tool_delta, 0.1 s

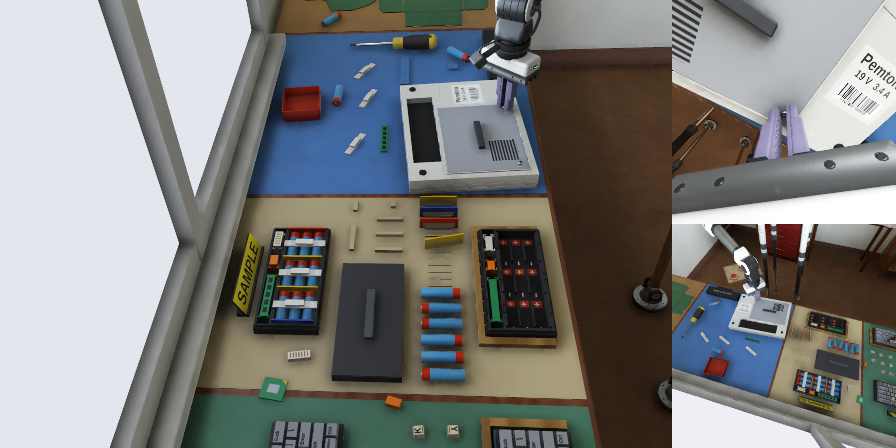R 288 864 1234, -1 100 0, -69 -1 72, 8. Base. Camera 1679, -5 69 72, 100 8 0

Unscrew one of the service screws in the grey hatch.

R500500500500500500515 B500500500
